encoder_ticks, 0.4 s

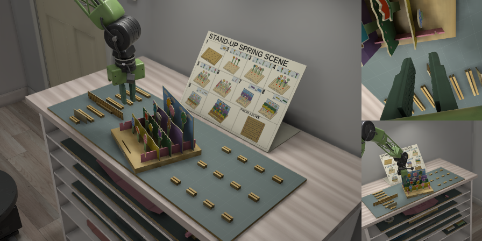R joints 2 45 93 1 41 38, 927 -29 120, 1 1 -100, -66 -75 -2, 21. Torso joints 696. Base. Camera 1441 -1123 806, -25 81 -53, 95 30 1
2072,2560,3104,2057,2519,2485,21,696,0,0,2048

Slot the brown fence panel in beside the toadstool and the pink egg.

2026,2526,3234,2052,2430,2438,24,696,0,0,2048
